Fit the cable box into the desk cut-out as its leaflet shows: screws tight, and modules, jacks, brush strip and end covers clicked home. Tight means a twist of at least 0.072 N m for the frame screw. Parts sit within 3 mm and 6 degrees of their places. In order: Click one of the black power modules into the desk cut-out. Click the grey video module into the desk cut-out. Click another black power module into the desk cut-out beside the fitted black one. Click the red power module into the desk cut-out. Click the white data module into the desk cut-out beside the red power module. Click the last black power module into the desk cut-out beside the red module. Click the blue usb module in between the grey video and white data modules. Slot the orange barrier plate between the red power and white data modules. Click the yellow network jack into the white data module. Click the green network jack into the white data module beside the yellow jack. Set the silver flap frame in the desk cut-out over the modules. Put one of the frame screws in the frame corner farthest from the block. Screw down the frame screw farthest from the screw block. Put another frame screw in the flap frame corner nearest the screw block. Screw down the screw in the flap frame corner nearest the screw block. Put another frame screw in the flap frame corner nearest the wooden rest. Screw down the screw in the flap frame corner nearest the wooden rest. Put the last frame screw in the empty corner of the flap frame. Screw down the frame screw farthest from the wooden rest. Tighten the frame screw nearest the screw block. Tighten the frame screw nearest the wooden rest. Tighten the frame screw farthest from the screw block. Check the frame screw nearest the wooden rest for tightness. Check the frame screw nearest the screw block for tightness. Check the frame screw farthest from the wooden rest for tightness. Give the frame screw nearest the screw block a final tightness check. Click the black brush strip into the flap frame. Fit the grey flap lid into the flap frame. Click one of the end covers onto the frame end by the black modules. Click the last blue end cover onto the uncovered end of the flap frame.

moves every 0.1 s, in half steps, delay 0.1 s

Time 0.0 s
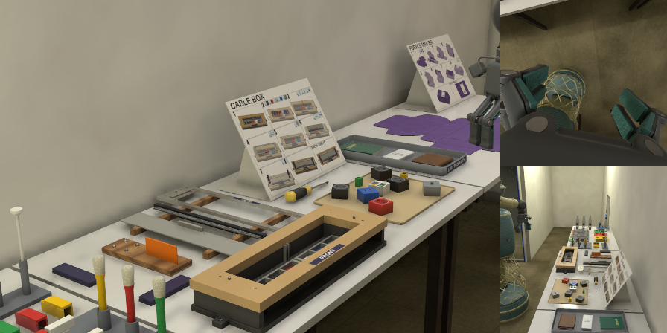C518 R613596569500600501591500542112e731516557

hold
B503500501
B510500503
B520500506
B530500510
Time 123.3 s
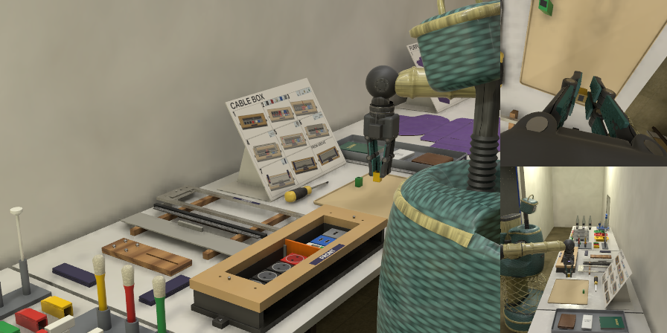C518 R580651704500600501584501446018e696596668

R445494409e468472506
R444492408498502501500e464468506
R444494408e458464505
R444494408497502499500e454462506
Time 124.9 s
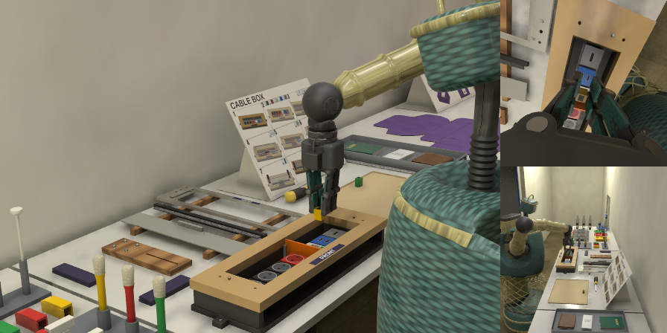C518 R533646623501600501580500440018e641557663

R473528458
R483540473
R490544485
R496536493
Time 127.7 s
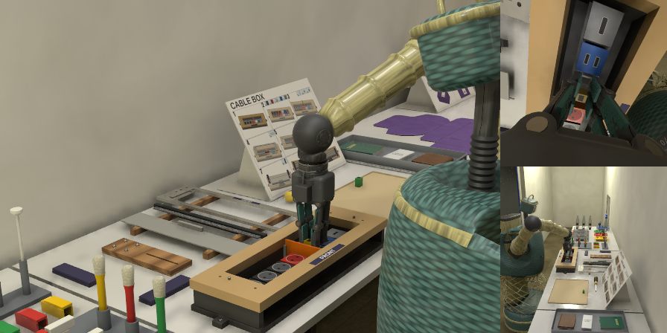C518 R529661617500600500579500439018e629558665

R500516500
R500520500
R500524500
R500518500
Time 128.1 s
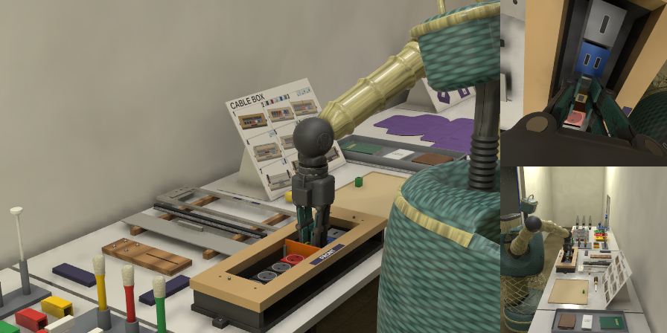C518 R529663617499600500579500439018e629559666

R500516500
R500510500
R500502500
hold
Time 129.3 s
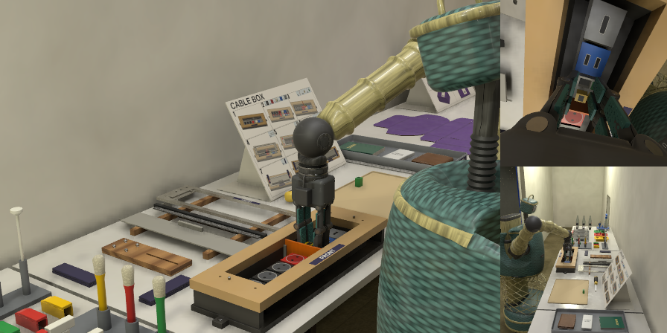C518 R529663617500600500579500439028e629558665

R500476500
R501450502
R507434515500506500500
R512434535502512499500
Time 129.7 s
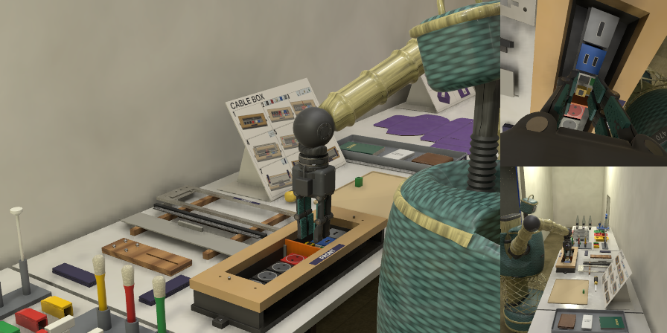C518 R529656617500600500579500439028e631557664

R523454559500520500500
R531478580500528500500
R535496594500534500500
R538506597502534499503
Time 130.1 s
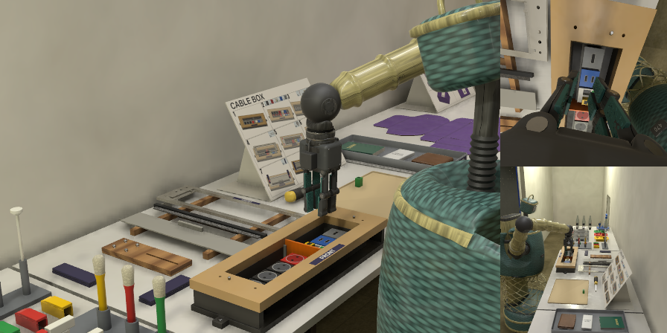C518 R536647635499600500564500423028e649559664

R538510597502534499500
R539512599502536499500
R539512599502536499500
R538512597502534499500
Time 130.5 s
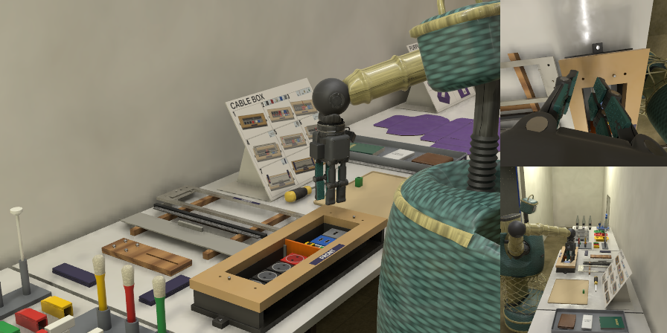C518 R544649657499600499542500409031e661565666

R539512599502534499500
R539512599502534499500
R539512599502534499500
R537510600502536499503
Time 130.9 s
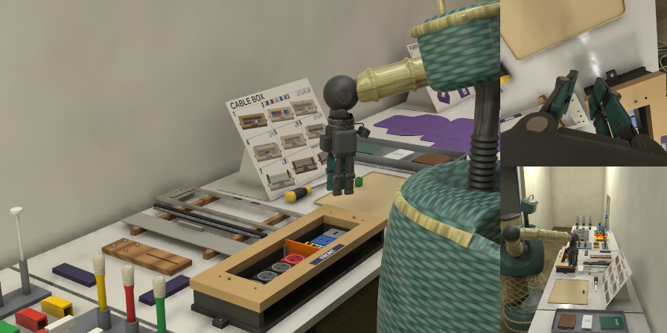C518 R553652679499600499517499401031e670571667

R537510600502536499500
R538512597502534499500
R539512599503534498500
R539510599503536498500
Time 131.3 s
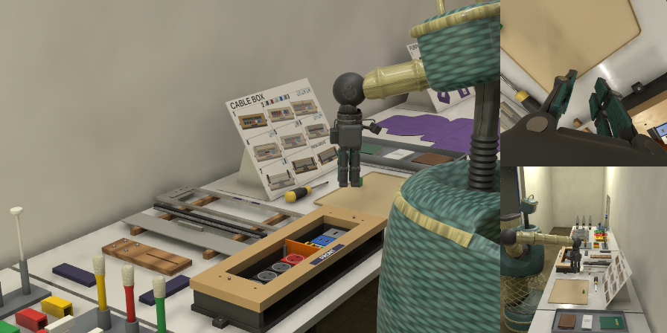C518 R561654701500600499490499401034e675575668

R537510600502536499500
R537512600502534499500
R536512598502534499500
R536510595502534499503
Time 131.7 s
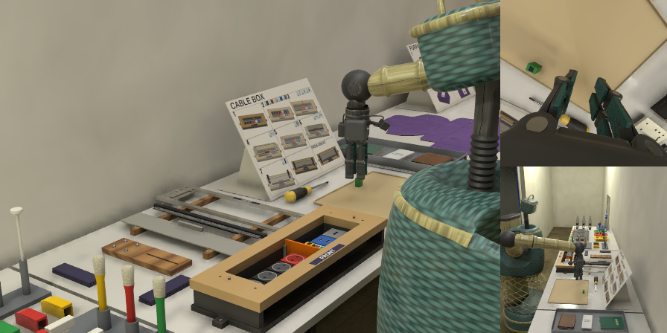C518 R568656720500600499467499406034e676578669

R534508587503530501500
R528508575504526500500
R521512555503520498500
R512514537502514499500
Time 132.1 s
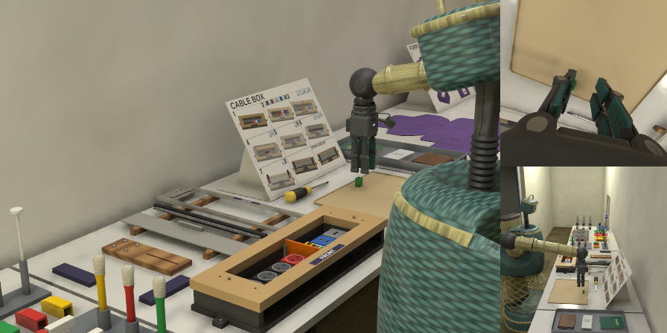C518 R576659739500600499446499416037e673581672

R506516520
R503518508502502499500
hold
R499502498
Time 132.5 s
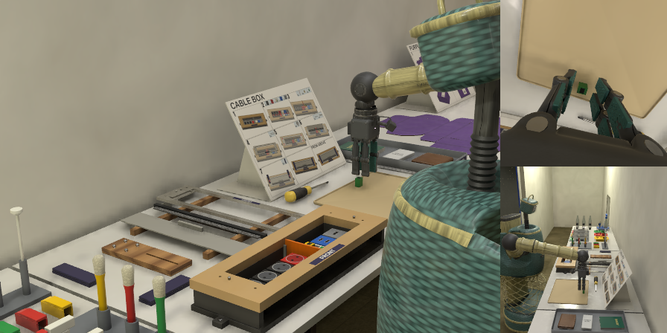C518 R577662742500600500443500418037e673582673

R499498498
hold
hold
R499512498
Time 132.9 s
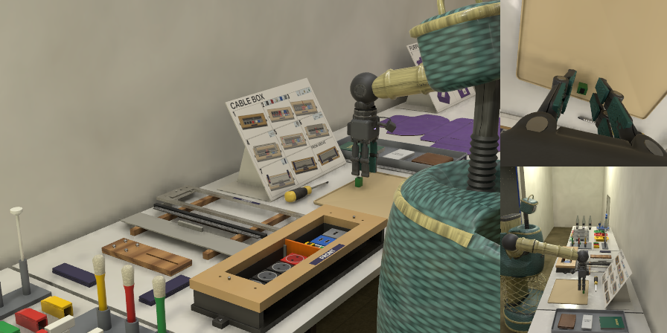C518 R577662742500600500443500418037e673582673

R498524497500498500500
R499528498
R499524498
R499516498
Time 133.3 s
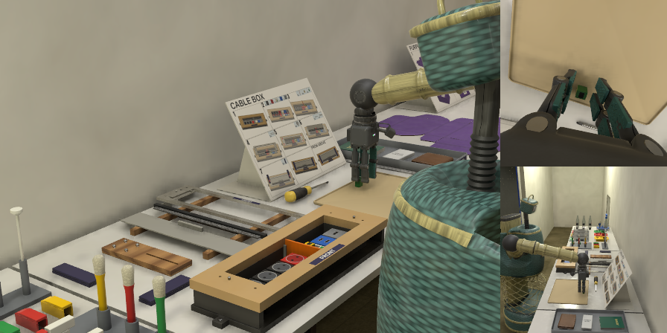C518 R577668742500600500444500417037e672584674

R500508500
hold
hold
R499498498500500500463
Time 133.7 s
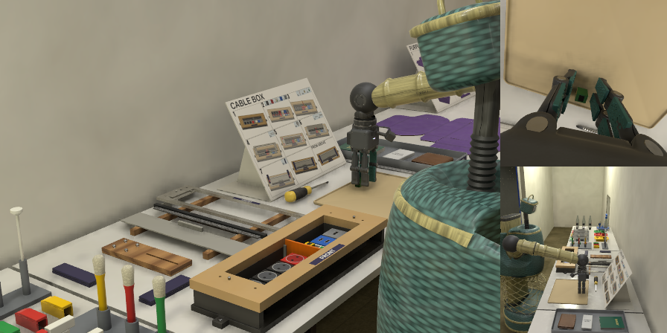C518 R577669742500600500444500417037e672584674

hold
hold
hold
hold
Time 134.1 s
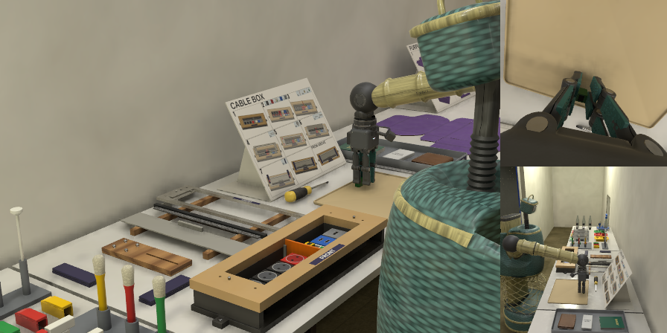C518 R577669742500600500444500417018e672584674

hold
hold
hold
R499474498
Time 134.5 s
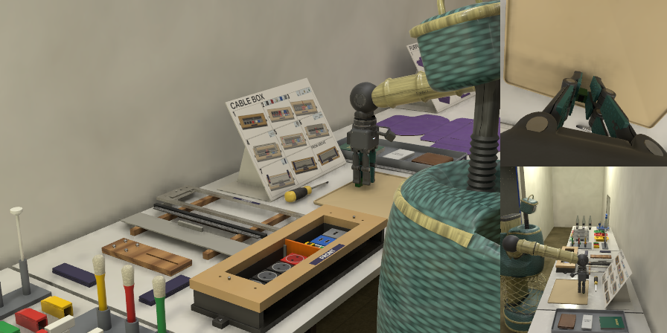C518 R577669742500600500444500417018e672584674

R497448495500498500500
R491434478500492500500
R482438457500484500500
R472456430500476500500
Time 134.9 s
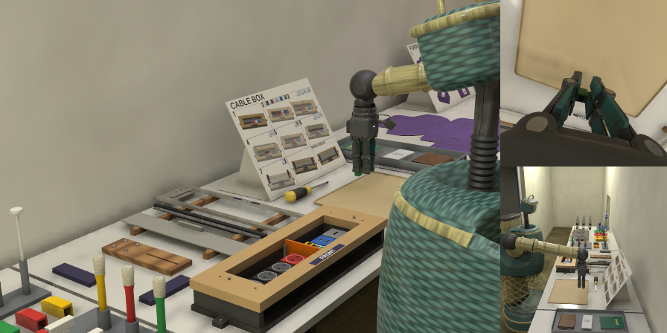C518 R575657737500600500449500414018e674580671

R464474409500468500500
R463484400500464500500
R462486399498464501500
R461488397497464499500
